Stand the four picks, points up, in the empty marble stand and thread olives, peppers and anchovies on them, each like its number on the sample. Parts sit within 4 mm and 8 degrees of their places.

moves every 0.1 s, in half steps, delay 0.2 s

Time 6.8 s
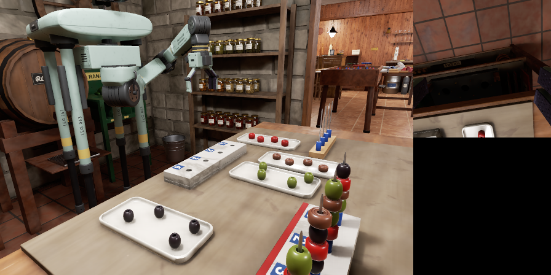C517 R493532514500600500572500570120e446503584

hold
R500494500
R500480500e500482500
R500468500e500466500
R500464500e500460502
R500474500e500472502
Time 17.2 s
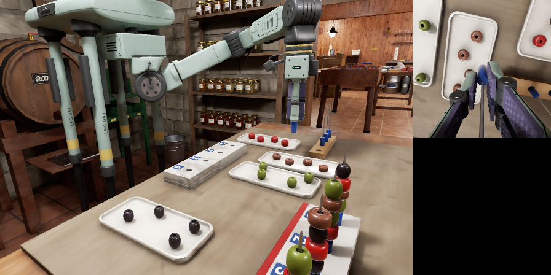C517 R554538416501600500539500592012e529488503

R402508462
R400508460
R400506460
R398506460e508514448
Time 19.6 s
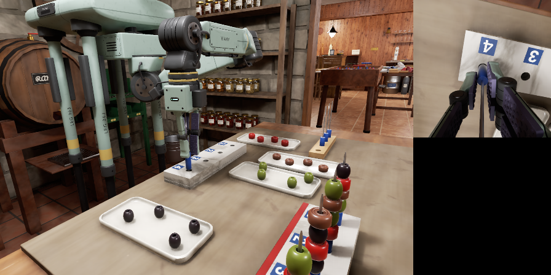C517 R487550390500600500539500592012e531495469

R500512500
R500510500
R500510500
R500510500
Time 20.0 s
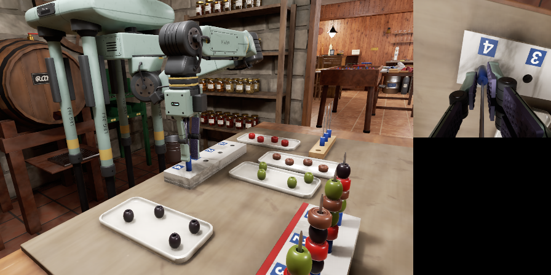C517 R487553390500600500539500592012e531496469

R500512500
R500512500
R500510500
hold
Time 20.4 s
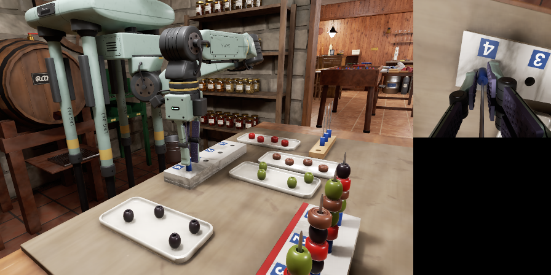C517 R487556390500600500539500592012e532497469

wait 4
R498502502
hold
hold
R500502500
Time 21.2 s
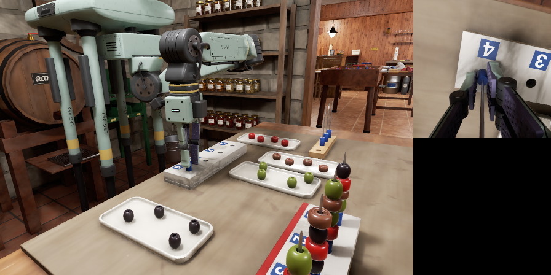C517 R487556390500600500539500592012e532497469

hold
R500502500500500500520
hold
hold
hold
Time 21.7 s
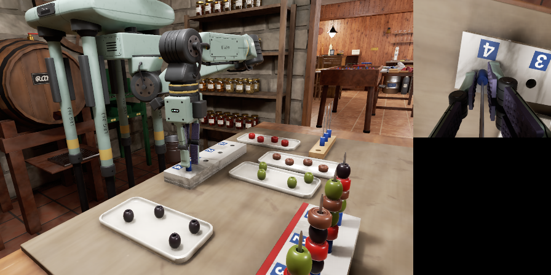C517 R487556390500600500539500592015e532497469

hold
hold
R500492500
R500478500
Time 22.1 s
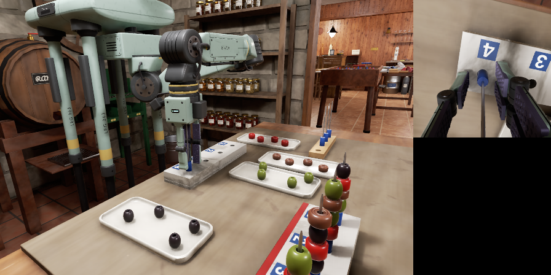C517 R487556390500600500539500592032e532498469

R500454500
R500426500
R500406500
R500398500500498500500
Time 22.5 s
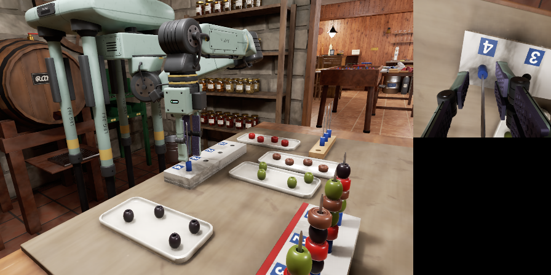C517 R487549390500600500539500592032e531495469

R506394502
R518396508
R540408518502498500500
R566430530
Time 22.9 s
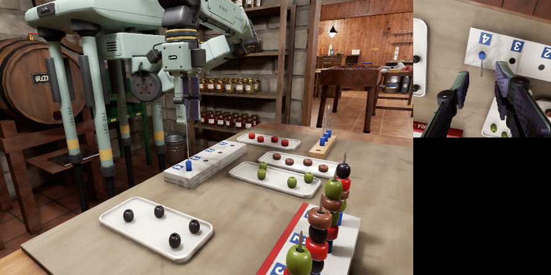C517 R488524391500600499538501592032e527484471

R586454540
R598478546
R600492548500498500500
R602498548
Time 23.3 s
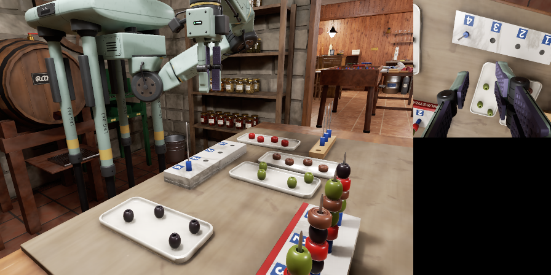C517 R505513399500600500537500593032e528484481

R602500546e506514552
R602502546502498498500e502508548
R602502548e492490552
R600500546e490488546
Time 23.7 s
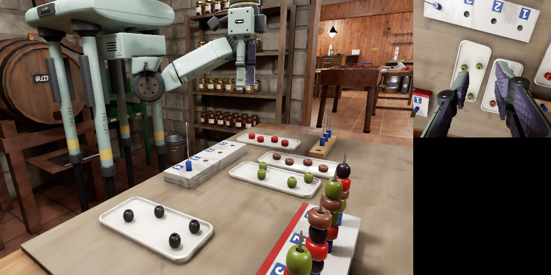C517 R524513408499600499537501593032e530487490

R602500548e496500534
R600502546500498500500
R598502546
R600500548500498498500
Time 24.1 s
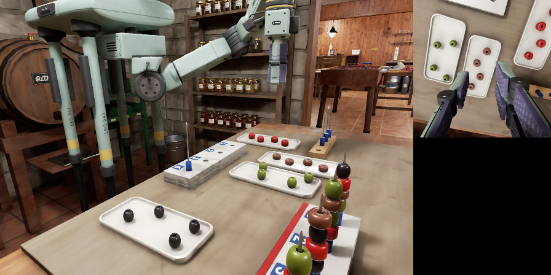C517 R545513418499600500536500593032e529486499

R598502546
R598508544502498498500
R598524544
R586544538
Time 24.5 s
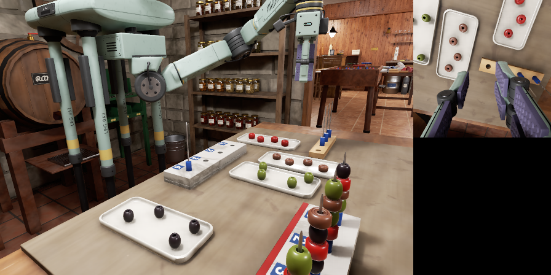C517 R567513428499600499535501594032e530489502

R568568530500498498500e506522512
R544590518e504522522
R522604508e506534528
R508610502
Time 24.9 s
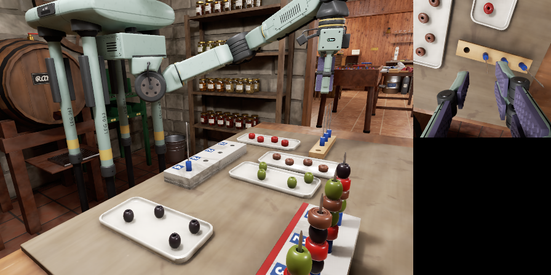C517 R584527436499600500533500594032e531494503

R500600500
R498584500
R500564498
R500544498500498500500
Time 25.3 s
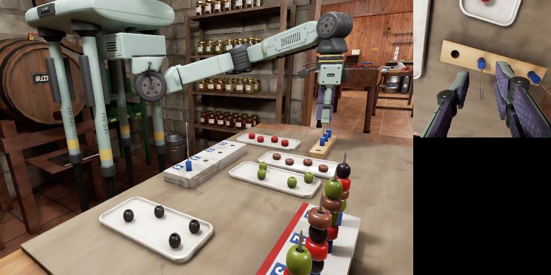C517 R585548436500600500533500594032e533503508

R500526500
hold
hold
hold
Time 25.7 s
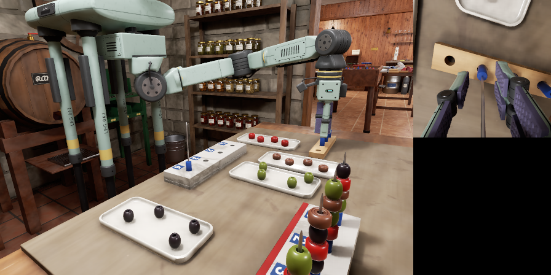C517 R585555436500600500532500595032e534507509

hold
R500506498
R500514498
R500518498
R502514500
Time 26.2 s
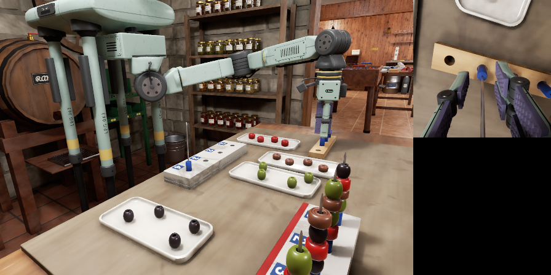C517 R585555436500600500532500595032e534507509

R500510500
hold
hold
R500500502500500500477
